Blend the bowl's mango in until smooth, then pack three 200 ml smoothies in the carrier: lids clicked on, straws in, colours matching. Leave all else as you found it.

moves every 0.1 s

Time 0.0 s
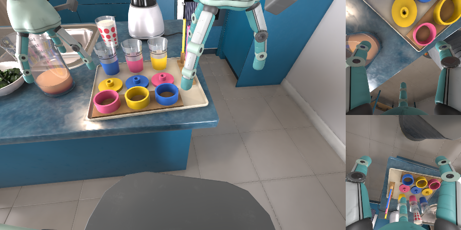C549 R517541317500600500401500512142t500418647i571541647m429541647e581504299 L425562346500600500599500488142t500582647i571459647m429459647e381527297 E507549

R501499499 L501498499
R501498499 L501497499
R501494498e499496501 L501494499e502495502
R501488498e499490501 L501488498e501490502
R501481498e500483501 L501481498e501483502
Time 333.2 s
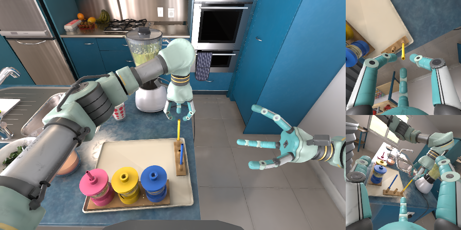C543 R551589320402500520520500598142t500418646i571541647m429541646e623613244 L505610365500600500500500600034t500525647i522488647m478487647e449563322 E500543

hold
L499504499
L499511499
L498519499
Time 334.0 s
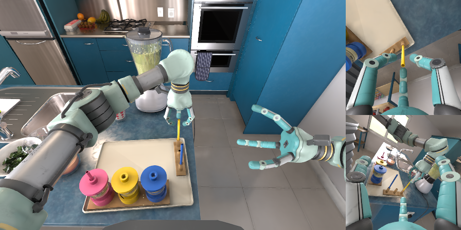C543 R551589320402500520520500598142t500418646i571541647m429541646e623613243 L505618365500600500500500600034t500525647i522488647m478487647e449569322 E500543

hold
hold
hold
L499499498
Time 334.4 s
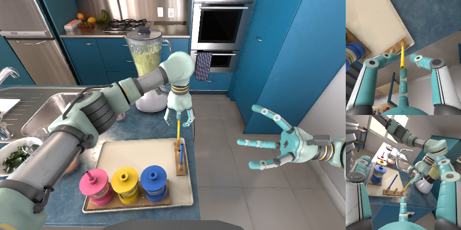C543 R551589320402500520520500598142t500418646i571541647m429541646e623613243 L505619365500600500500500600034t500525647i522488647m478487647e449569322 E500543

hold
Lt500496500i495502499m505503499
Lt500495500i494503500
Lt500495500m505503500
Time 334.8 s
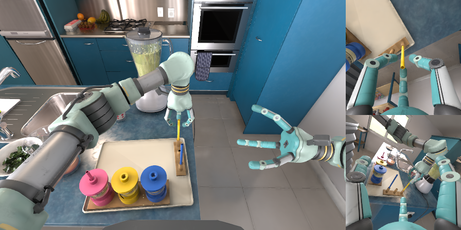C543 R551589320402500520520500598142t500418646i571541647m429541646e623613243 L505619365500600500500500600028t500522647i519489647m481489647e449569322 E500543

Lt500495500i495503500m504503500
Lt500495500i495503500m504502500
Lt500495500i495503500m505503500
Lt500495500i495503500m505502500
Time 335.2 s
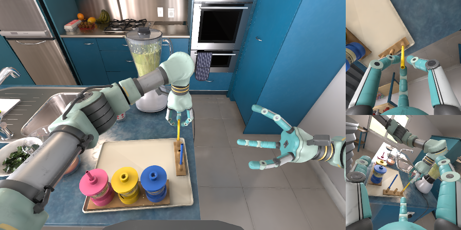C543 R551589320402500520520500598142t500418646i571541647m429541646e623613243 L505619365500600500500500600016t500516647i513492647m486492647e449569322 E500543

Lt500495500i495503500m505503500
Lt500495500i495503500m505503500
Lt500495500i494503500m505503500
Lt500499500i498501499m501501499
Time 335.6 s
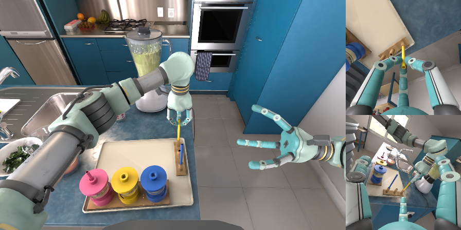C543 R551589320402500520520500598142t500418646i571541647m429541646e623613243 L505619365500600500500500600006t500511647i509495648m490494648e449569322 E500543

Lt500497498i494504496m505503497
Lt500493496i490506493m510505494
Lt500492496m511506494
L498497498t500494497i492504495m508504495
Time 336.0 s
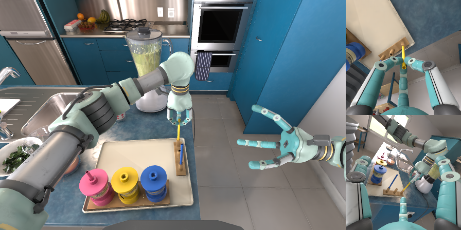C543 R551589320402500520520500598142t500418646i571541647m429541646e623613243 L505619365500600500500500600004t500511647i507496647m491495647e449569322 E500543

L498491498
L498481498i493504496
L499463499
L499446499
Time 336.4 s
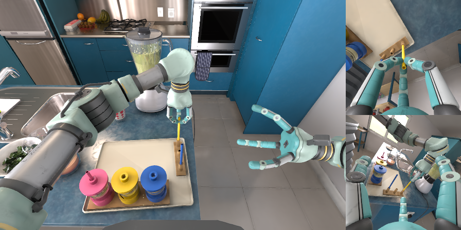C543 R551589320402500520520500598142t500418646i571541647m429541646e623613243 L505615365500600500500500600004t500510646i507495647m490494646e449567322 E500543

L499431499
L498424497
L495425493
L489431486
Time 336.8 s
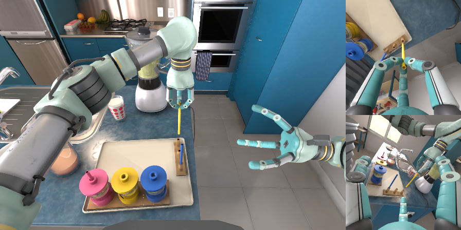C543 R551589320402500520520500598142t500418646i571541647m429541646e623613243 L505597365500600500500500600004t500510646i507495647m490494646e449551323 E500543

L476449472
L463467457
L451484443
L444493434t500493496i491506495m509506495
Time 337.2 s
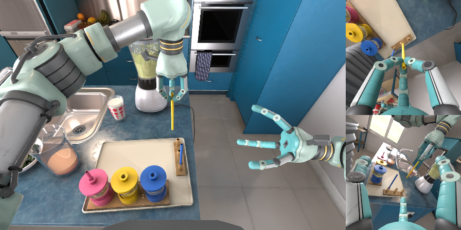C543 R551589320402499520520500598142t500418646i571541647m429541646e623613244 L496581355500600501501499600004t500510646i507495647m490494646e436541321 E500543

L441498430t500492496i490506494m510507494e425495484
L441500428i490507494m511507494
L441500428t500492496
L442500429
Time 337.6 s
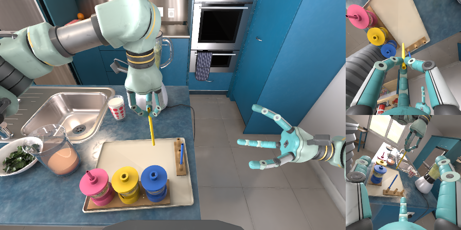C543 R551589320402500520520500598142t500418646i571541647m429541646e623613244 L479581334500600501500499600004t500510646i507496647m491495646e413538315 E500543

L442500430i490506494
L446502435
L459507450
L474511468
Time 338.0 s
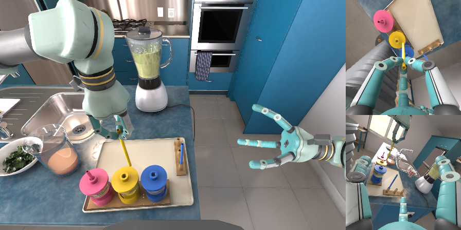C543 R552589320402500520520500598142t500418646i571541647m429541646e624613244 L463581315500600501500499600004t500510646i507496647m491495646e395536306 E500543

L487511484
L495507494499500500500
hold
hold
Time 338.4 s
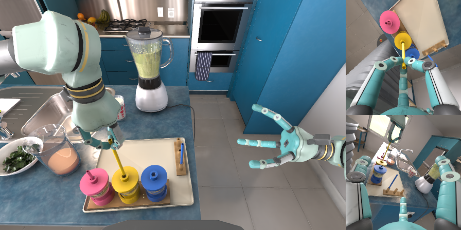C543 R552589321402500520520500598142t500418646i571541647m429541646e624613244 L460584311500600500500500600004t500510646i507496647m491495646e392538304 E500543

hold
hold
L498500497
L498502497
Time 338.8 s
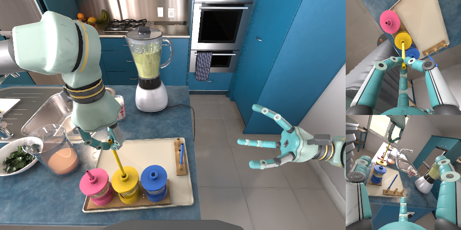C543 R551589320402500520520500598142t500418646i571541647m429541646e623613244 L460584311500600500500500600004t500510646i507496647m491495646e392538304 E500543

L498507498
L499513498
L499518499e499522504
L499523499e499525504
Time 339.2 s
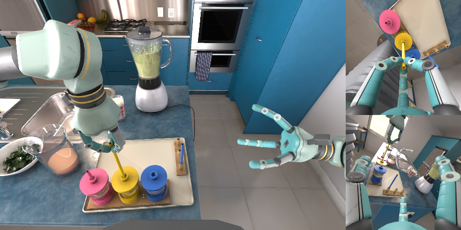C543 R551589320402500520520500598142t500418646i571541647m429541646e623613244 L460587311500600500500500600004t500510646i507496647m491495646e391541304 E500543

L499533499e498534504
L498544499
L498555498
L498559498
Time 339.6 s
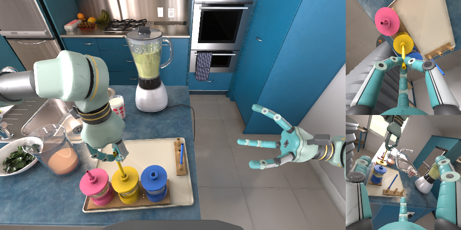C543 R552589320402500520520500598142t500418646i571541647m429541646e623613244 L460599311500600500500500600004t500510646i507496647m491495646e391552305 E500543

L499554498
L499545498
L499531498
L499520498
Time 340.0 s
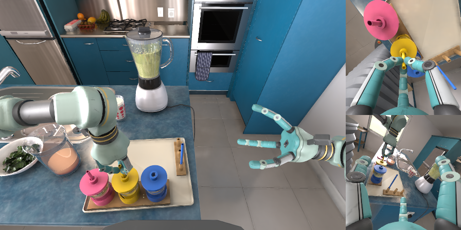C543 R552589320402500520520500598142t500418646i571541647m429541646e624613244 L460615311500600500500500600004t500510646i507496647m491495646e391565304 E500543

hold
hold
hold
hold
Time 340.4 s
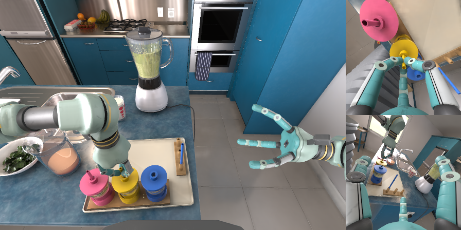C543 R551589320402500520520500598142t500418646i571541647m429541646e623613244 L460617311500600500500500600004t500510646i507496647m491495646e390567304 E500543

L499499499
hold
Lt500494497i493505496m508505496
Lt500498499i498502499m503502499
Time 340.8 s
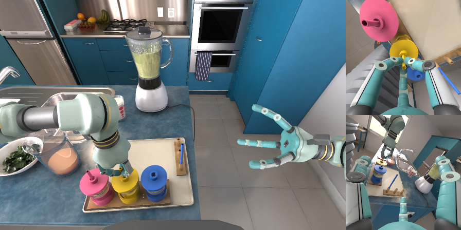C543 R552589320402500520520500598142t500418646i571541647m429541646e623613244 L460617311500600500500500600004t500510646i507496647m491495646e390567304 E500543

Lt500501500i501500500m499500500
Lt500502500i502499500m498499500
Lt500503500i503498500m497498500
Lt500504500i503498500m496498500
